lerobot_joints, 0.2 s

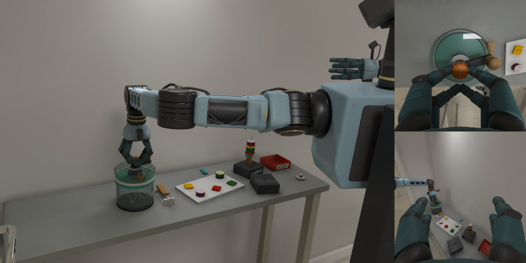R joints 36 42 -11 136 87 -54 86, 419 -50 477, 40 91 -7, 92 -40 2, 112, tips 19 -66 131, 19 66 131, -19 66 131, -19 -66 131. L joints 59 94 -67 80 -87 82 -87, 367 615 163, 1 1 -100, 30 -95 -1, 21, tips 18 18 130, 19 -19 131, -19 -5 126, -19 5 126. Torso joints 778. Base. Camera -729 581 648, 94 -14 -33, -13 -99 5
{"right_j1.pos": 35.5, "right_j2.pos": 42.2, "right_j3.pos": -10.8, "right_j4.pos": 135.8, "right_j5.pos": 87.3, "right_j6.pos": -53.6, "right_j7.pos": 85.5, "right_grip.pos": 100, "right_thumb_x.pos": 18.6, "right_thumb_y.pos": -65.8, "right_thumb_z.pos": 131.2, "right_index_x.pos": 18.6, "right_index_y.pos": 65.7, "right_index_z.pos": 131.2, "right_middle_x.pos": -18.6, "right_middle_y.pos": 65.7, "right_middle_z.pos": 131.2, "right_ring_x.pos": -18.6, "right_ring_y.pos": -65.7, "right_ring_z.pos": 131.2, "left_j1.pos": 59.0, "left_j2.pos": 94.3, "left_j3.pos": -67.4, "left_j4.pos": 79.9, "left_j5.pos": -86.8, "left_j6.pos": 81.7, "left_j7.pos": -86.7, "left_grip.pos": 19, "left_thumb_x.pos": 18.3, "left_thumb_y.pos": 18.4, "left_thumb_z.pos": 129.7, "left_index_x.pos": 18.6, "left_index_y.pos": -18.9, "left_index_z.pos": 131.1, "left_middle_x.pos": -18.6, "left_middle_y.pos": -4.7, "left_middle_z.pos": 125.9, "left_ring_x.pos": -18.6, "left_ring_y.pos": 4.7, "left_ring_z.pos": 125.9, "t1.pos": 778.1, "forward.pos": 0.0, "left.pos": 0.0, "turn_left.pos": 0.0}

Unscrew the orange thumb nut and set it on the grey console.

{"right_j1.pos": 35.9, "right_j2.pos": 42.0, "right_j3.pos": -11.1, "right_j4.pos": 135.6, "right_j5.pos": 87.1, "right_j6.pos": -53.6, "right_j7.pos": 85.7, "right_grip.pos": 100, "right_thumb_x.pos": 18.6, "right_thumb_y.pos": -65.8, "right_thumb_z.pos": 131.2, "right_index_x.pos": 18.6, "right_index_y.pos": 65.7, "right_index_z.pos": 131.2, "right_middle_x.pos": -18.6, "right_middle_y.pos": 65.7, "right_middle_z.pos": 131.2, "right_ring_x.pos": -18.6, "right_ring_y.pos": -65.7, "right_ring_z.pos": 131.2, "left_j1.pos": 58.7, "left_j2.pos": 93.4, "left_j3.pos": -67.7, "left_j4.pos": 78.9, "left_j5.pos": -86.9, "left_j6.pos": 81.9, "left_j7.pos": -85.6, "left_grip.pos": 6, "left_thumb_x.pos": 18.6, "left_thumb_y.pos": -14.0, "left_thumb_z.pos": 112.0, "left_index_x.pos": 18.6, "left_index_y.pos": 28.1, "left_index_z.pos": 96.1, "left_middle_x.pos": -18.6, "left_middle_y.pos": 25.7, "left_middle_z.pos": 102.0, "left_ring_x.pos": -18.6, "left_ring_y.pos": -25.8, "left_ring_z.pos": 101.9, "t1.pos": 777.7, "forward.pos": 0.0, "left.pos": 0.0, "turn_left.pos": 0.0}
